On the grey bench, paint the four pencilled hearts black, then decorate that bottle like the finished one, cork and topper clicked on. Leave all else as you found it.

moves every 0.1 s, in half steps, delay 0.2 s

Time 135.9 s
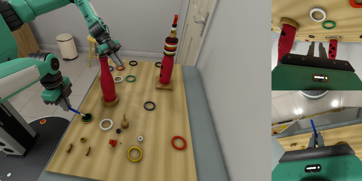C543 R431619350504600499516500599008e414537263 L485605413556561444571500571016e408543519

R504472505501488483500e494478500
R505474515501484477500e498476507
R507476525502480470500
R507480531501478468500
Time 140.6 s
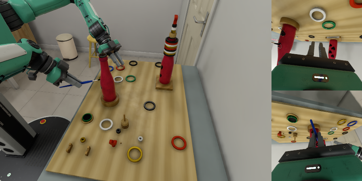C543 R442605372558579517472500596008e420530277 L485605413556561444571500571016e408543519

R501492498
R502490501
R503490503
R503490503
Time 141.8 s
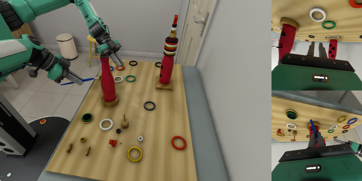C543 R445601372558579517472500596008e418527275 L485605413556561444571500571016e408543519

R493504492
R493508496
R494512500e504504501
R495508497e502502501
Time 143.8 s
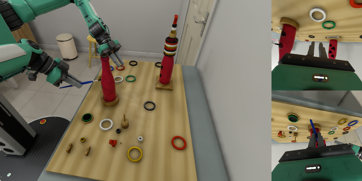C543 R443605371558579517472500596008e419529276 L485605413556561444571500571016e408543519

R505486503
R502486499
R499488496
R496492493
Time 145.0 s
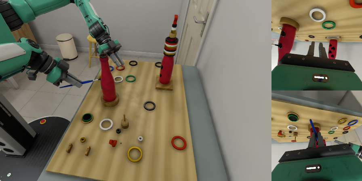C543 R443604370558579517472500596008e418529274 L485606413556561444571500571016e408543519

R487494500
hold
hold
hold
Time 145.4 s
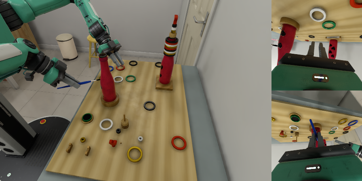C543 R441603369558579517472500596008e418528274 L485605413556561444571500571016e408543519

R489496499501502498500
R483494499501508498500
R481494493501516496500
R484496482500524494500
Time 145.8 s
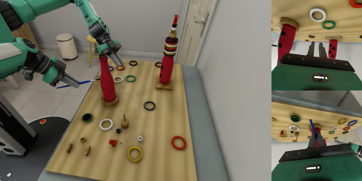C543 R440603369559579516474500596008e418528275 L485605413556561444571500571016e408543519

R489498470500530492500e507496517
R495500462500534492500e506498515
R501500460502534491500e505502511
R501500460502532491500
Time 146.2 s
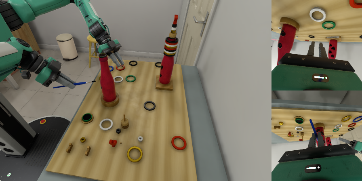C543 R438602365565576505492501600008e420527278 L485606413556561444571500571016e408543519

R499500469500526494500
R499500477499518496500
R498500488499510496500
hold
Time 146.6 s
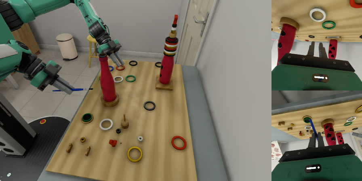C543 R438602358568573492511500599008e421528279 L485605413556561444571500571016e408543519

hold
hold
hold
R497504497502500508500
R494508493503500516500
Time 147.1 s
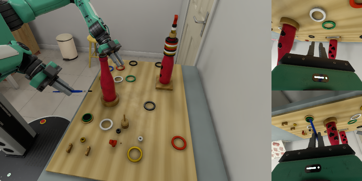C543 R438602357569572489516500599008e421528280 L485605413556561444571500571016e408543519

R490514488504500526500
R490518486505500532500
R490520486506500536500
R487522485506500536500
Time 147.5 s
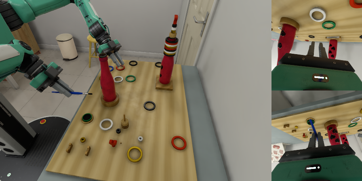C543 R437605356558581490516500599008e419530274 L485605413556561444571500571016e408543519

R487520485506500536500
R487520485507500538500
R486520488507500538500
R486518488506500536500
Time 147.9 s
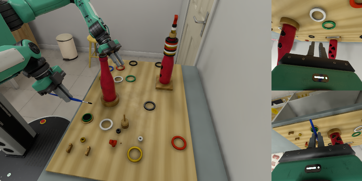C543 R435609353538592494516500599008e416533268 L485605413556561444571500571016e408543519

R486516488506500534500e490516482
R488514489505500532500e494516487
R491514492503500524500
R494516493502500514500
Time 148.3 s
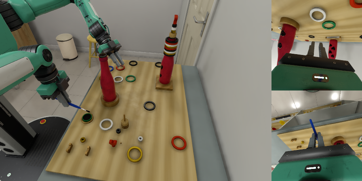C543 R432614350509600499516500599008e413538262 L485606413556561444571500571016e408543519

R494518495
R498516499
R498510501500500500500
R498500501
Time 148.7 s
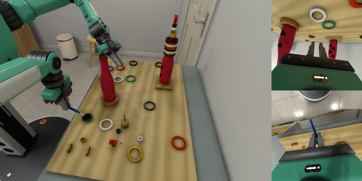C543 R431618349500600500516500599008e413541261 L485605413556561444571500571016e408543519

R499488498500498500500
R499476498501496496500
R501470502501494489500
R502474508501488483500
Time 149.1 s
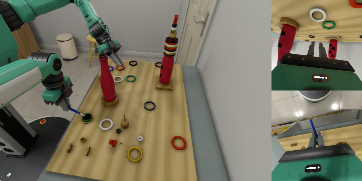C543 R431617349500600500515500599008e413541261 L485606413556561444571500571016e408543519

R507480517501484477500
R507488525502480470500
R507498531501478468500
R506504534501478468500
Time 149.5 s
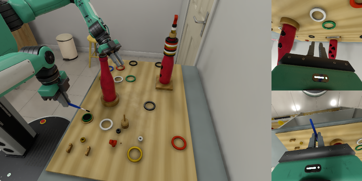C543 R433612352514599502505497600008e413538262 L485605413556561444571500571016e408543519

R504508534503480468500
R502508535503480468500
R500506535503478470500e517506528
R502502535502480470500
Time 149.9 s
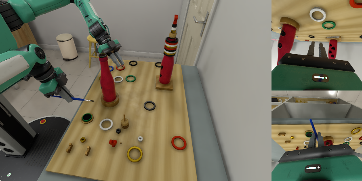C543 R434613359536593507489497599008e417538267 L485605413556561444571500571016e408543519

R506496527501482475500
R510496518501486481500
R514496511501492489500
R514496506
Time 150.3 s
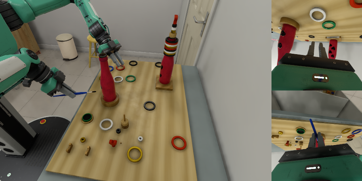C543 R436614366552584514474500597008e420539272 L485605413556561444571500571016e408543519

R511496503501500498500
hold
hold
hold
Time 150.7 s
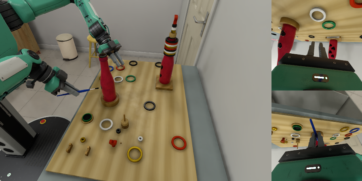C543 R439613368555582516472500596008e420539272 L485605413556561444571500571016e408543519

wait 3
R505510511
R513520521
R512520519
R509512510
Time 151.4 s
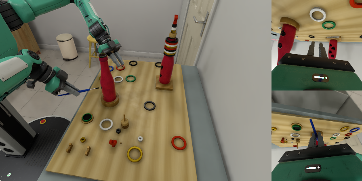C543 R439615369555582516472500596008e422541274 L485605413556561444571500571016e408543519

R508504500
R507500494
R503498495
hold
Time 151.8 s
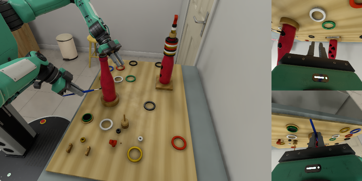C543 R442617371555582516472500596008e422542275 L485605413556561444571500571016e408543519

R499498496
R498496494
R498496492
R498494492
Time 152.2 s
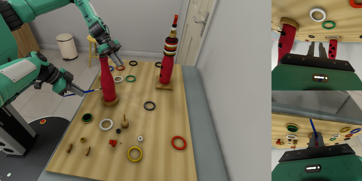C543 R442617371555582516472500596008e422542275 L485605413556561444571500571016e408543519

R498494492
R498494492
hold
R499496496
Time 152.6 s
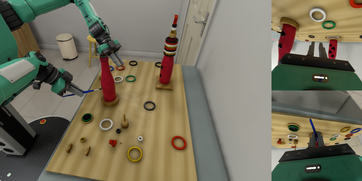C543 R442616370555582516472500596008e421542273 L485605413556561444571500571016e408543519

R499494498
R499490498
R498490501
R498492501
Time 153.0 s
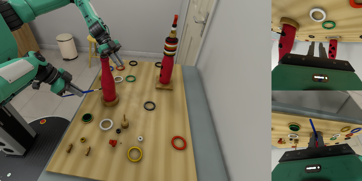C543 R442616369555582516472500596008e421541273 L485605413556561444571500571016e408543519

R498494499
R498496494
R498498492
R498498492
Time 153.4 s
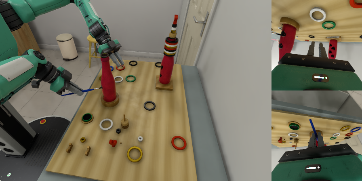C543 R442614369555582516472500596008e421540273 L485605413556561444571500571016e408543519

R498500492
R498502492
R498506492
R498506494
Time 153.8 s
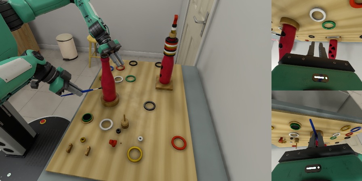C543 R442614368555582516472500596008e420540272 L485605413556561444571500571016e408543519

hold
R498500499
R491500498
R487498500
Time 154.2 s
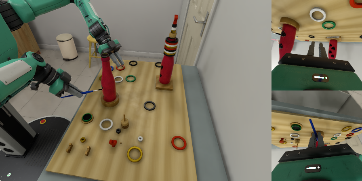C543 R442615367555582516472500596008e420541271 L485605413556561444571500571016e408543519

R490498501
hold
hold
hold
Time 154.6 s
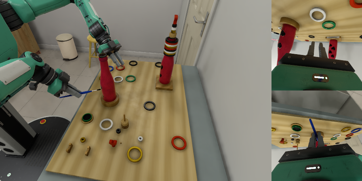C543 R440615367555582516472500596008e420541272 L485605413556561444571500571016e408543519

hold
hold
R486488494
R474476491501500502500
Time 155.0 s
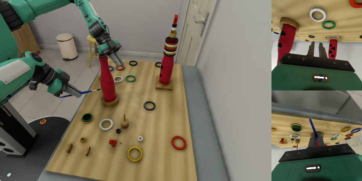C543 R440616368555582516472500596008e420541272 L485605413556561444571500571016e408543519

R472454492
R480440496499500502500e486452494
R494446500
R508464506
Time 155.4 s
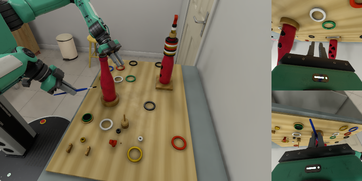C543 R436607366554583516472500596008e418535270 L485605413556561444571500571016e408543519

R516482506
R514494504
R509498502
hold
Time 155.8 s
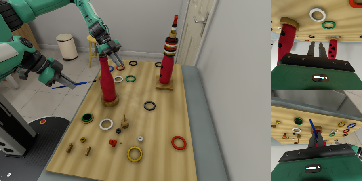C543 R438602367554583515472500596008e417531270 L485606413556561444571500571016e408543519

hold
hold
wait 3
R506500515
R517502528
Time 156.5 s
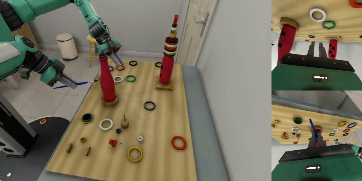C543 R439602368554583516472500596008e417532270 L485605413556561444571500571016e408543519

R518502526
R513500515
R507500502
R505500494
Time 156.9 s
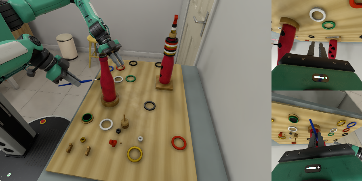C543 R442603372554583515472500596008e420532275 L485606413556561444571500571016e408543519

hold
R501498496
R499496498
R500492500
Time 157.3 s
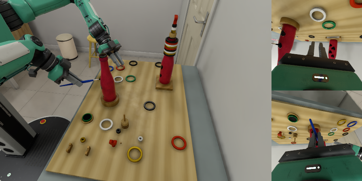C543 R443603372554583516472500596008e420533274 L485605413556561444571500571016e408543519

R500490500
R502492499
R502492499
R502492499
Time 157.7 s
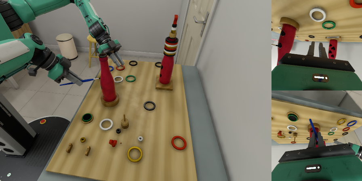C543 R444602372554583516472500596008e420532275 L485605413556561444571500571016e408543519

R499492498
R497494497
R497494497
R497494497
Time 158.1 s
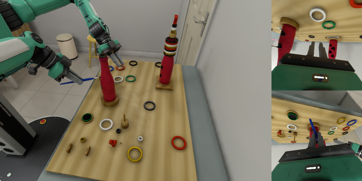C543 R444601372554583516472500596008e419531274 L485605413556561444571500571016e408543519

R496496495
R496496495
R496498493
R494498493
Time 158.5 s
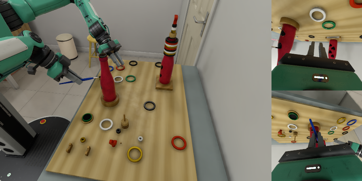C543 R444600372554583516472500596008e419531274 L485605413556561444571500571016e408543519

R494502493
hold
R497502497
hold
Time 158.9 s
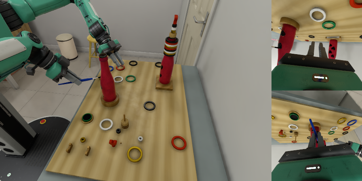C543 R443600371554583516472500596008e418531273 L485605413556561444571500571016e408543519

R492498502
R489496505
R490496503
hold
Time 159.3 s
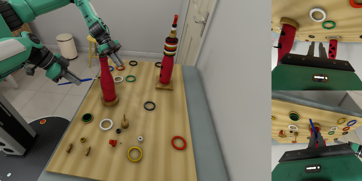C543 R443600371554583516472500596008e419531273 L485605413556561444571500571016e408543519

R498498499
hold
R496498501
R490496501499504498500
R484496501501508496500
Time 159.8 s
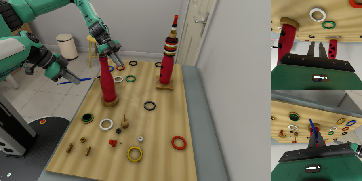C543 R442600371554583515472500596008e419531274 L485605413556561444571500571016e408543519

R481498491502516493500
R481500479502524491500
R485504465500530487500e506496513
R489508455500532487500
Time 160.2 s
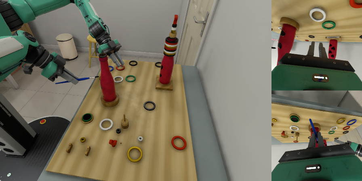C543 R439600371557581512478500598008e420530276 L485605413556561444571500571016e408543519

R496508451500534487500
R499508454500532487500
R502506464499526490500
R503504474500518492500
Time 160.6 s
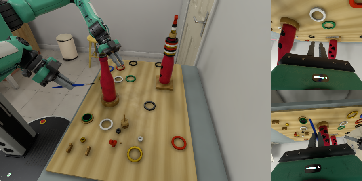C543 R438601362566575497504500600008e421531278 L485605413556561444571500571016e408543519

R502502485
hold
hold
hold
